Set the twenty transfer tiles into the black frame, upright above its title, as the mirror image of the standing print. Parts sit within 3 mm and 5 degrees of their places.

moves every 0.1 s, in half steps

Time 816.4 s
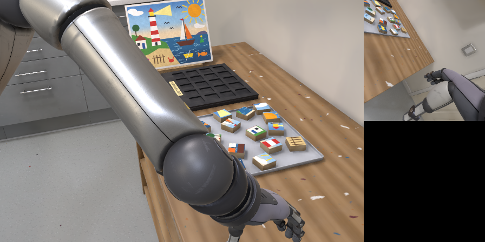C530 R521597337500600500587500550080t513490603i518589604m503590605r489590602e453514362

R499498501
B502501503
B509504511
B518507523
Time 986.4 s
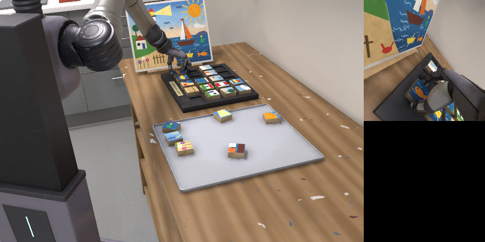C530 R489640592501600499596500528039t512512605i520564605m505564605r492536547e449544534

Rt501508499i500497499m500497499
R498498497t500499500i501500500m500500499
R497496495t500498500i500501500m500502500
R495492496t500498500i500503500m500503500
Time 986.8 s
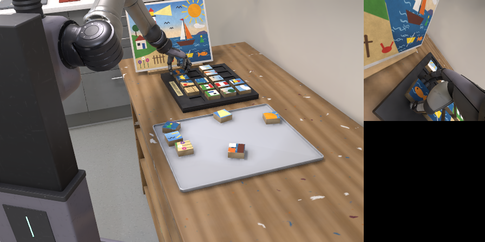C530 R489640592501600499596500528043t512510605i520565605m505566605r492536547e449544534

R496482498t500497500i500504500m500504500
R497466499t500496500i500505500m500505500r500499502
R501454490500504500500t501498500i500504500r500499504
R506450472500510500500r500498505
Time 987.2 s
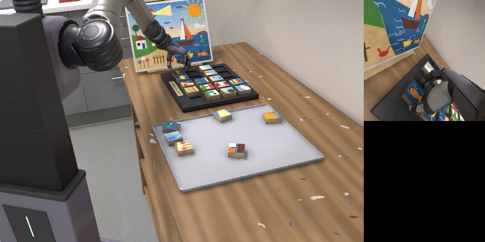C530 R489635591501600499596500527051t512507605i520570605m505571605r492535550e448541533

R516454440500524500500r500499505
R528462400500542500500r500499504
R539472365500558500500
R547482341500570500500e496448469
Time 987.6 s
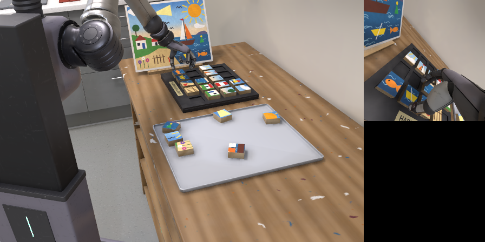C530 R494629576500600499600500504051t513507605i520571605m505571605r492533555e446532528

R551490329500576500500r500500501e505456471
R552494323500578500500e516462473
R552498323500578500500
R552498323500578500500
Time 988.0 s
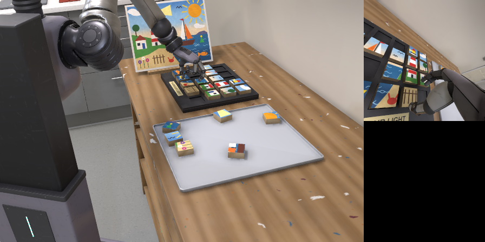C530 R503628548500600500592500462051t513507605i520571605m505571605r492534555e448525524

R552500323500578500500
R552498323497578499500e555482478
R551500321497578499500e567486475
R550498324498578501500
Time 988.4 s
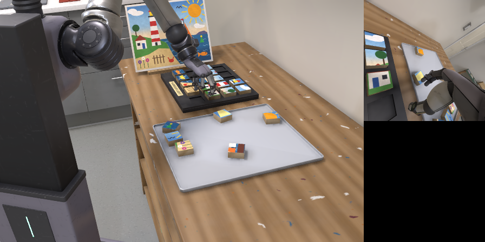C530 R512628519500600500568500426051t513507605i520571605m505571605r492534555e456522520

R550498324500578500500
R550498324500578500500
R550500324499578498500e602502451
R550504324497578499500
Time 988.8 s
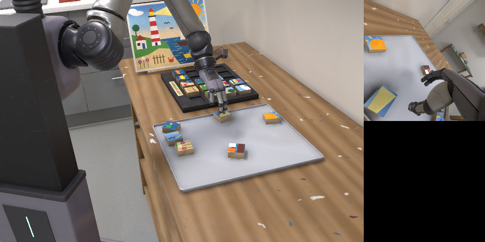C530 R521628491500600501530501404051t513507605i520571605m505571605r492534555e470521514

R548508328499576498500
R547514334499574498500
R539518355499562498500
R530526388497548499500e579534442
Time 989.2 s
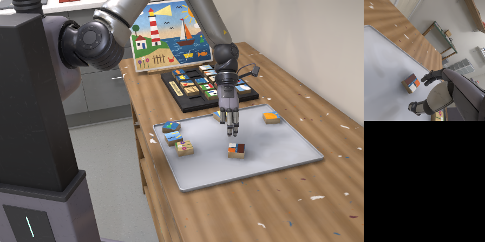C530 R528631465500600501490501400051t513507605i520571605m505571605r492534555e487524503

R518524429497530499500e555528457
R508516464e532518477
R502506484500506500500e513510491
Re504504499
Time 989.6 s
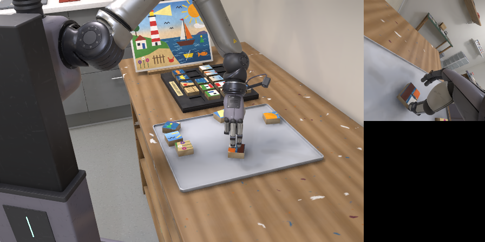C530 R530634458500600500481500402051t513507605i520571605m505571605r492534555e494527497

hold
hold
R499516503
R499532503499502498500
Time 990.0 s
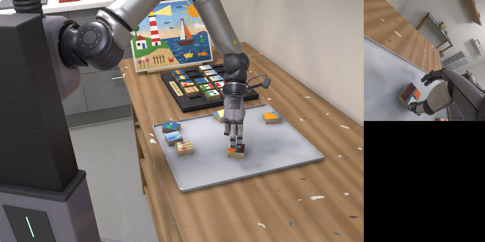C530 R530635458500600500481500402051t513507605i520571605m505571605r492534555e495528498

R499542503
R499540503
R498530501
R498518501
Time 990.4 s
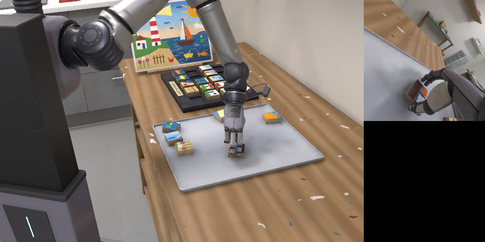C530 R530641459500600500480500402051t513507605i520571605m505571605r492534555e498533499

R497508499
hold
hold
hold
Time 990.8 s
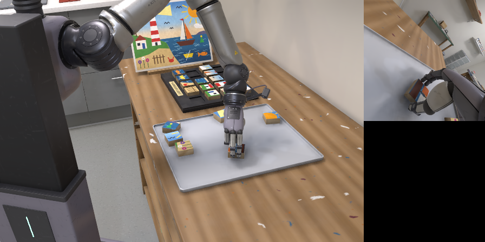C530 R530642459500600500480500402051t513507605i520571605m505571605r492534555e498534499

hold
hold
R498500501t500505500i500495500m500495500
R498502501
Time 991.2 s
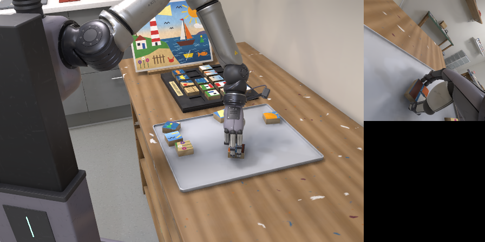C530 R530642459500600500480500402049t513508605i520570605m505570605r492534555e498534499

Ri500495500m500495500
Rt500504500i500496500m500496500
R498496501t500507500
R498488501t502525494i499489498m500490497r500500498
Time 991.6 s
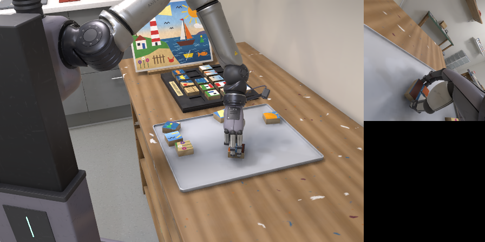C530 R530642459500600500480500402040t513512605i520565605m505566605r492534555e498535500

R497472499t504539486i498481496m500482494
R498456501500498500500r500500497e482464488
R496444512501490502500t503532490
R493438526501476502500t502525493i498485497m499486496r500500498
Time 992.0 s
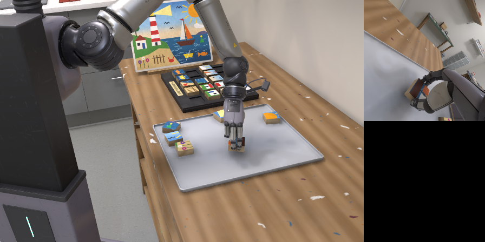C530 R530636460500600500483500402038t513515605i520565605m506565605r492534552e496530498

R488446555501454502500t501518496i499489498m499489498r500500498
R483456580501432502500t500513498i499491499m499492499r500500498
R479470604501414502500t500510498i500493499m500494499r500500498
R475482616502402503500t500508499i500495500m500495499r500500498
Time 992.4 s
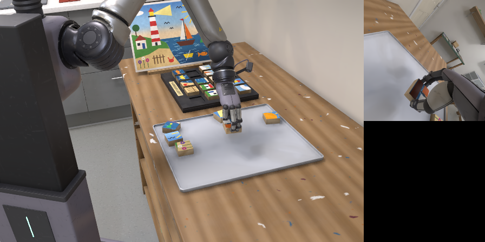C530 R528629472499600501520501402039t513513605i520565605m505565605r492534550e484523505

R474492622502398503500t500507499i500496500m500496499r500501498e409486559
R475496623502396503500r500501499e412494555
R475498623501396504500t501511499i499495499m500495499
R475498623501396504500t501513499i499494499m500494499r500501499
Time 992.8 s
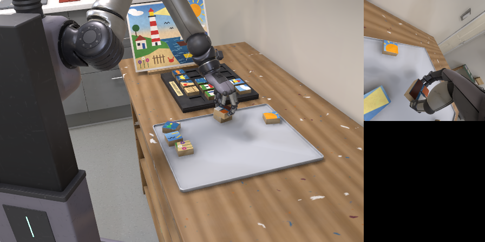C530 R524628492497600500571502429040t513512605i520564606m505565605r492535548e469521514

R474500625501396504500t501513498
R474500625501396504500t501514498i499493499m500493498
R472500623498396504500r500501499
R474498625498396504500t501513498
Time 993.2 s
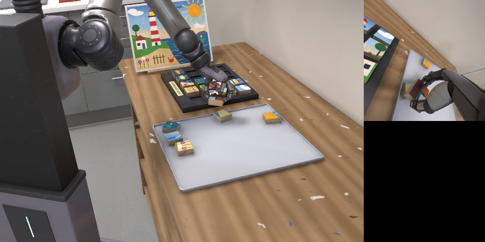C530 R521628512495600496598504480039t513513605i520564605m506564605r492536547e455525522

R474498625498396504500i500494499m499494498
R472498623498396504500e454526521
R472498623498396501500e483510506
R472498623498396501500t501514498i499493499e513494494
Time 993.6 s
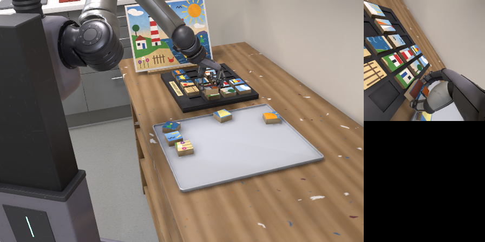C530 R516629532496600492592506538039t513512605i520564605m505564605r492536547e447529526

R475496623498396501500t501515498m500493499e535486487
R475496623497396499500i499492499e543490489
R475496623497396499500t501516497e544500495
R475498623499396498500t501515497m500493498
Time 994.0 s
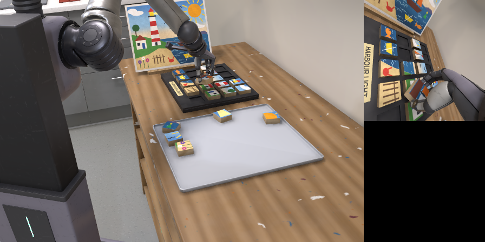C530 R513628553502599489556508582039t513513605i520564605m505565605r492536547e452527524

R474500622497396499500
R473500620499396498500t500513498i500493499m500494498
R474504617498400497500
R477508608498406497500
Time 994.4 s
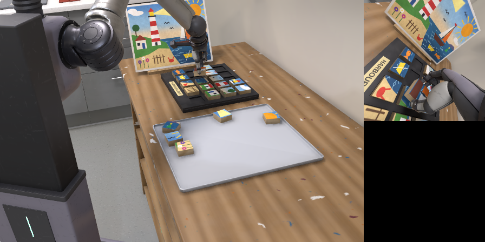C530 R509629572509599491502509600039t512513604i520564605m505565605r492536547e459532526

R482512586498426497500t501514498m500493499
R484516560499446498500
R490512533500470500500t501515498
Rt501514498
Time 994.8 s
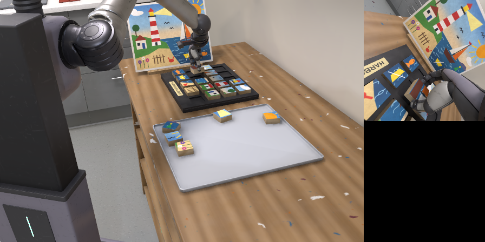C530 R507631582512599493474510596039t512513604i520564605m505565606r492536547e463540530

hold
R498498501502498499500t501513498
Ri499494499m500494498
Rt501512498
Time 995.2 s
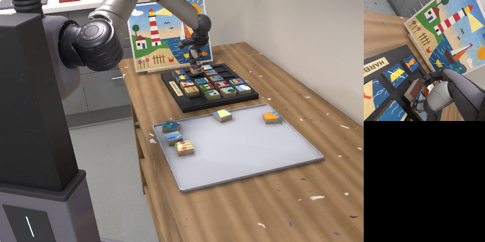C530 R507632583512599494471510595039t512513604i520564605m506565605r492536547e464541530

hold
R496506498502502499500t502513498
R496522498502502496500t502516498i499493499m499493498
R496534498t502517497i499492499m499492498
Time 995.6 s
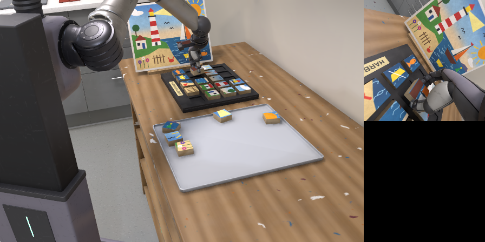C530 R507634583513599494472509596039t513513604i520564605m505564605r492536547e464541530

R496534498502500496500t501518497
R497526499t501517497
R496514501
R494506502
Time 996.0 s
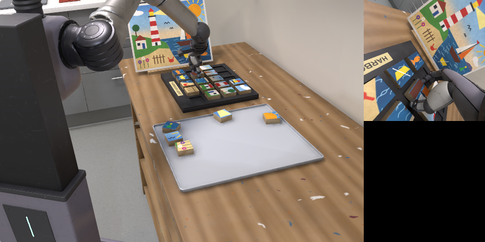C530 R507638583514599495472509596039t513513604i520564605m505564605r492536547e465543531

R489502502502500503500t500516498
R493504500507500510500
R499508498510502520500
R503508498511502521500t502515498i500494499m500494499
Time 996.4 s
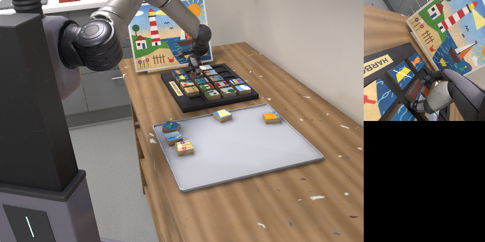C530 R506639583509600498472505596039t512512605i520563605m505563605r492536547e467544530

R503506498508500516500t502514498i500495499m500495499
Rm500496499
R497500499502500503500t501513498i500496499
hold
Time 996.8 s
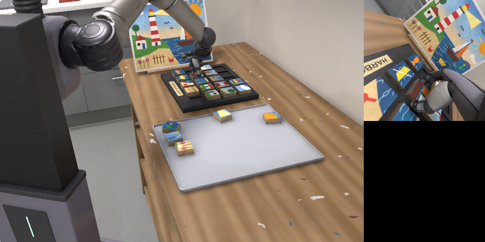C530 R507640583502600501472499596040t512512605i520564605m505564605r492536547e471545529

Rt501514498i500495499m500495499
Rt501512499i500496500m500496499
R499498498t500504500i500499500m500499500
R501498497t500499500i500501500m500501500
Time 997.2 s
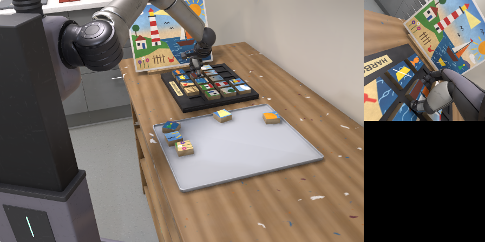C530 R507640583502600501472499596040t512511605i520564605m505564605r492536547e471545529

R501494497t500498500i500502500m500502500
R501488497t500497500i500503500m500503500
R501474497
R499458496t500499500i500502500m500502500r500499502
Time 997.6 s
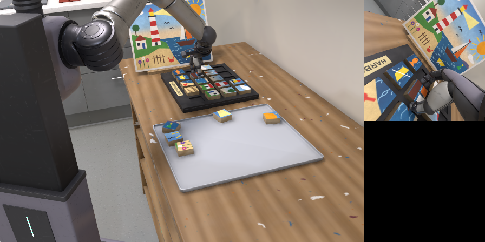C530 R507638582502600501472499596046t512508605i520567605m505567605r492536547e471544529

R494450483500494500500i500502500r500499504
R488450460500488500500t501501500m500501500r500498505
R478456422500476500500r500499505
R470466384500466500500r500499504
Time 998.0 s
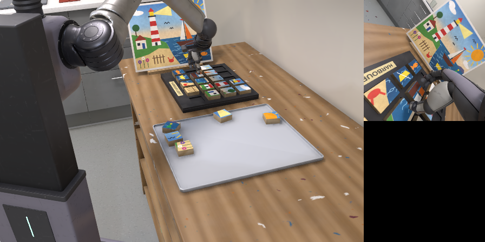C530 R505630575502600502465499594047t513509605i520569605m505568605r492534553e469537526

R460478354498458501500t500501500r500500503
R456486338498452501500
R452494331498450501500e516448451
R452496326498448501500e520456454
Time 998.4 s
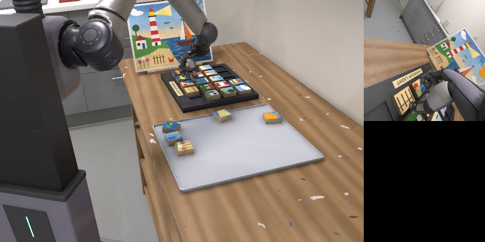C530 R499628550502600502442500582046t513509605i520569605m505568605r492534555e471527519

R452498326498448501500e519464456
R452500326497448502500e518472462
R452502326497448502500e520480465
R453504328497448502500e524486470
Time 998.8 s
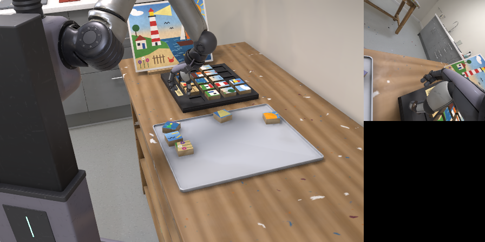C530 R493628525501600501424500565046t513509605i520569605m505568605r492534555e474522512

R453510332498448501500e529494474
R455516343498452501500e535504480
R463524374498462501500e536514486
R472528409496472501500e536520493
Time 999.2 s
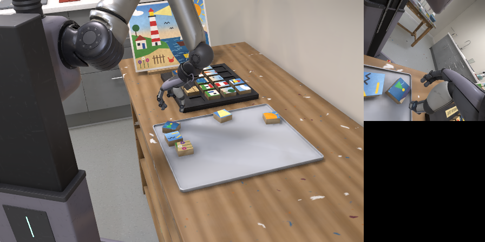C530 R485631498500600501409499541046t513509605i520569605m505568605r492534555e479521508

R484522446e525518498
R491512475497492499500
hold
hold
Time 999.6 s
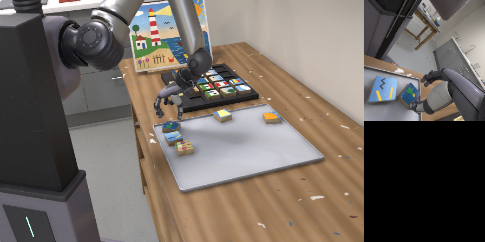C530 R484634493500600500407500536046t513509605i520569605m505568605r492534555e482523508

hold
hold
R500516500500502500500t500498500i500502500m500503500
R500534500500504500500
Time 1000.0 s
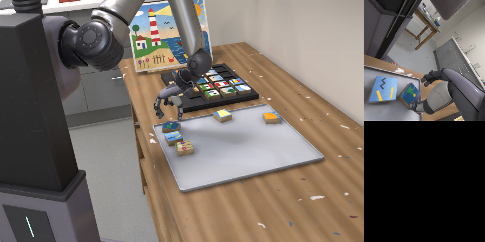C530 R484635493500600500407500537048t513509605i520570605m505570605r492534555e482524508

R500542500
R500540500
R498530501
R498520501
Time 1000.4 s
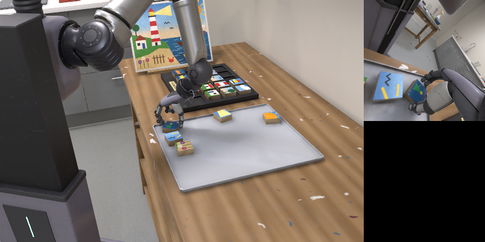C530 R484641493500600500407500538050t512508605i520571605m505571605r492534555e488529508

hold
hold
hold
hold
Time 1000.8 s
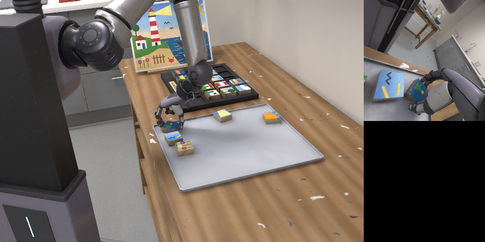C530 R484642493500600500407500538050t512508605i520571605m505571605r492534555e489530508

hold
hold
R498500497
hold
